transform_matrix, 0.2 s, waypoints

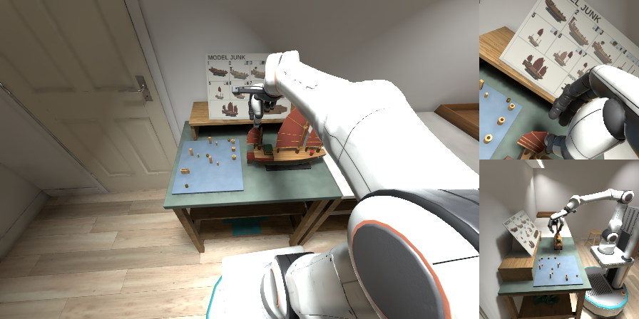R 597 -2 245, 11 2 -99, 99 -7 11, 24, tips 21 44 176, 34 89 178, 8 89 177, -14 57 94, -30 56 85. Base. Head -8 47. Camera 20 145 648, 67 -10 -73, -14 -99 0
matrix: 0.071 0.991 0.109 0.597 0.997 -0.074 0.022 -0.002 0.030 0.107 -0.994 0.245; gripper: 0.024; thumb: 0.021 0.044 0.176; index: 0.034 0.089 0.178; middle: 0.008 0.089 0.177; ring: -0.014 0.057 0.094; little: -0.030 0.056 0.085
base: 0.000 0.000 0.000
head: -0.140 0.822

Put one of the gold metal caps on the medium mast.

matrix: 0.071 0.991 0.109 0.597 0.997 -0.074 0.022 -0.002 0.030 0.108 -0.994 0.245; gripper: 0.036; thumb: 0.021 0.030 0.179; index: 0.033 0.106 0.182; middle: 0.007 0.080 0.171
